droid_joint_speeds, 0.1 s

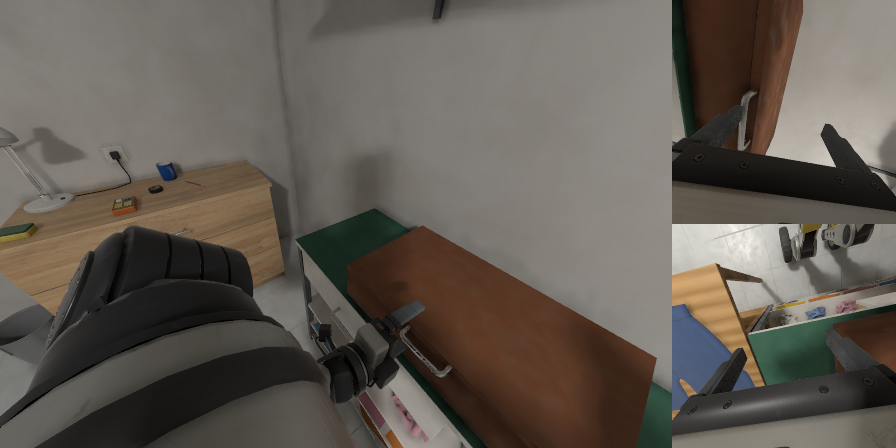R joints 96 77 -95 136 -88 90 -121, 300 -270 252, 0 0 -100, 0 100 0, 110. L joints -42 20 -18 136 -66 -29 -20, 338 190 177, 98 0 -17, 17 0 98, 110. Torso joints 459. Base. Head 55 35. Camera 90 72 590, 47 67 -57, 82 -57 0

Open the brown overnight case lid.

[0.00, -0.01, 0.00, -0.01, 0.00, 0.00, 0.00, 0.00, 0.01, 0.00, 0.00, 0.00, 0.02, -0.01, -0.01, 0.00, 0.000, 0.017, 0.000, -0.05, 0.00, 0.00]
